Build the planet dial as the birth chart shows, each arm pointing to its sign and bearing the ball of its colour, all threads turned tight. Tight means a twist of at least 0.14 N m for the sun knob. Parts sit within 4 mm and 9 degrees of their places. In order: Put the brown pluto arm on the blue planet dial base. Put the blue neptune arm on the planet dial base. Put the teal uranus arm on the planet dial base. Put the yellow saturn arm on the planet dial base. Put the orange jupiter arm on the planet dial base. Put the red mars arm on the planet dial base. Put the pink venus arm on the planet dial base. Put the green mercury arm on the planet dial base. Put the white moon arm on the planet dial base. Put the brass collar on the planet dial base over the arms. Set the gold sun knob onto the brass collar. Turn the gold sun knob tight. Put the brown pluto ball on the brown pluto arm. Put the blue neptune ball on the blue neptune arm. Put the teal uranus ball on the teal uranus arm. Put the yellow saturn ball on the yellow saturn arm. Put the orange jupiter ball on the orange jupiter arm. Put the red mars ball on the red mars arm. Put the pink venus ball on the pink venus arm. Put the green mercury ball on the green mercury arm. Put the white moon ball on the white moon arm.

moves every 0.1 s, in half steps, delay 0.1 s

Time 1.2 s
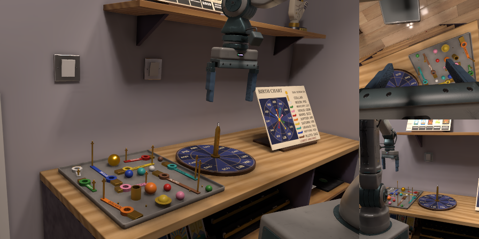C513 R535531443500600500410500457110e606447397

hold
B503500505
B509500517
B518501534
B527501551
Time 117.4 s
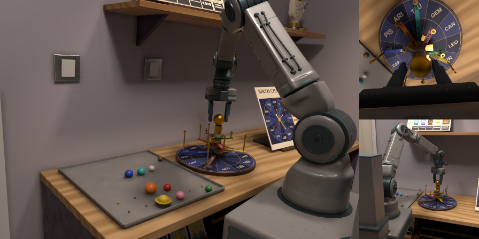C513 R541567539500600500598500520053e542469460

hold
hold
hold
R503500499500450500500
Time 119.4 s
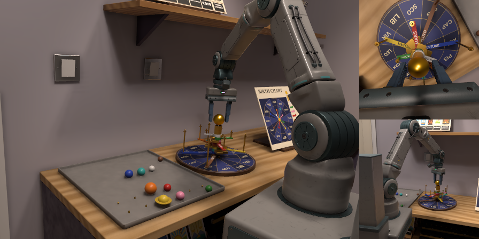C513 R541567539500600500406500466053e567463467

R500498500500378500500e535500510
R503500499500376500500
R503500499500376500500
R500500500500378500500
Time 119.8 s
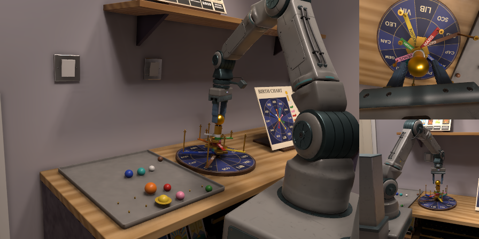C513 R541567539500600500466500406053e574463469

R500500500500378500500
R502502501500378500500
R500502500500378500500
R500500500500378500500
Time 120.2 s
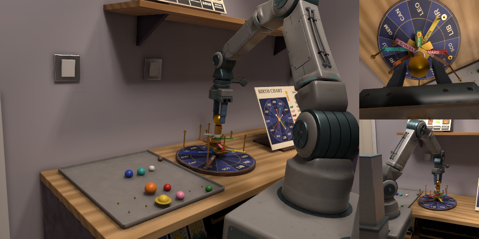C513 R541567539500600500550500414053e579464472

R500500500500378500500
R500500500498376499500
R500500500498376499500
R500500500500378500500
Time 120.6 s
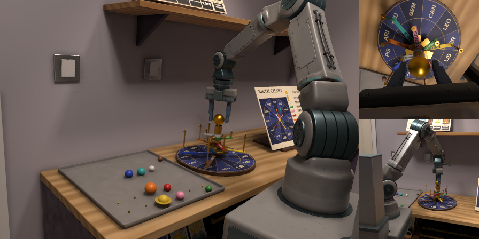C513 R541567539500600500599499484053e585466475

R500500500499386502500
R500500500499426502500
R500500500500470500500
hold
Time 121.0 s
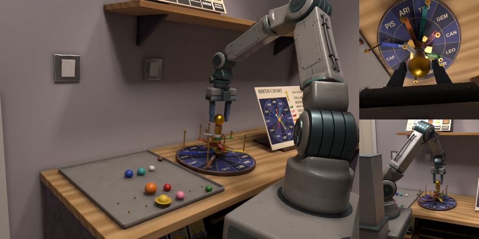C513 R541566539500600500588500547053e590468476

hold
R500500500500502500460
R500500500500500500460
R500500500500500500460
